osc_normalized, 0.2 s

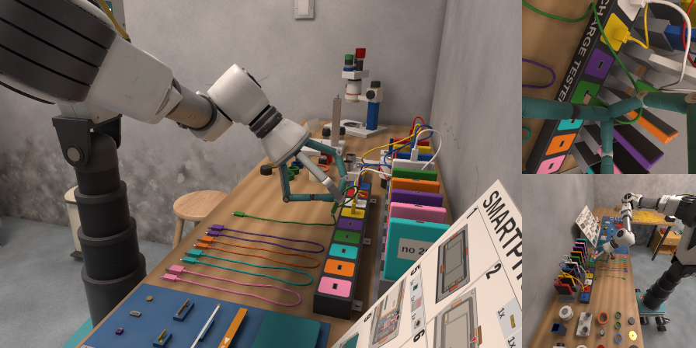R 601 -95 91, 70 4 -72, 72 -10 69, 0, tips 0 -5 163, 6 1 168, -8 2 167. Base. Camera 611 -766 409, -23 90 -36, 97 25 -1

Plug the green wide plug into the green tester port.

[0.064, -0.034, -0.053, -0.002, -0.077, -0.005, 1.00, 0.000, 0.000, 0.000, 0.000, 0.000, 0.000, 0.000, 0.000, 0.000, 0.000, 0.000, 0.000]
